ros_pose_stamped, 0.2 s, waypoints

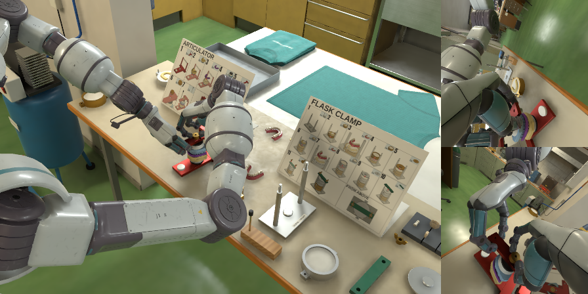R 730 82 124, -1 2 -100, -28 96 2, 3, tips 12 41 134, 38 71 136, 8 56 88. L 656 83 122, 58 -4 -81, 7 100 0, 27, tips 22 -34 153, 29 -81 155, 6 -81 155. Base. Camera -7 -818 1051, 53 55 -64, 72 -69 0
right_pose: {position: {x: 0.7302, y: 0.0816, z: 0.1245}, orientation: {x: 0.139, y: -0.990, z: -0.009, w: 0.002}}
right_gripper: {position: 0.0026}
right_thumb: {thumb_x: 0.0122, thumb_y: 0.0405, thumb_z: 0.1337}
right_index: {index_x: 0.0385, index_y: 0.0713, index_z: 0.1357}
right_middle: {middle_x: 0.0085, middle_y: 0.0557, middle_z: 0.0876}
left_pose: {position: {x: 0.6556, y: 0.0825, z: 0.1221}, orientation: {x: 0.034, y: 0.952, z: -0.012, w: 0.305}}
left_gripper: {position: 0.0265}
left_thumb: {thumb_x: 0.0216, thumb_y: -0.0341, thumb_z: 0.1531}
left_index: {index_x: 0.0294, index_y: -0.0808, index_z: 0.1549}
left_middle: {middle_x: 0.0064, middle_y: -0.0812, middle_z: 0.1547}
base: {forward: 0.0000, left: 0.0000, turn_left: 0.000}

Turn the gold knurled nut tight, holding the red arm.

right_pose: {position: {x: 0.7303, y: 0.0814, z: 0.1243}, orientation: {x: 0.139, y: -0.990, z: -0.009, w: 0.002}}
right_gripper: {position: 0.0000}
right_thumb: {thumb_x: 0.0192, thumb_y: 0.0425, thumb_z: 0.1327}
right_index: {index_x: 0.0335, index_y: 0.0683, index_z: 0.1337}
right_middle: {middle_x: 0.0085, middle_y: 0.0557, middle_z: 0.0878}
left_pose: {position: {x: 0.6556, y: 0.0826, z: 0.1221}, orientation: {x: 0.034, y: 0.952, z: -0.012, w: 0.305}}
left_gripper: {position: 0.0115}
left_thumb: {thumb_x: 0.0243, thumb_y: -0.0518, thumb_z: 0.1488}
left_index: {index_x: 0.0295, index_y: -0.0691, index_z: 0.1515}
left_middle: {middle_x: 0.0060, middle_y: -0.0755, middle_z: 0.1529}
base: {forward: 0.0000, left: 0.0002, turn_left: 0.000}
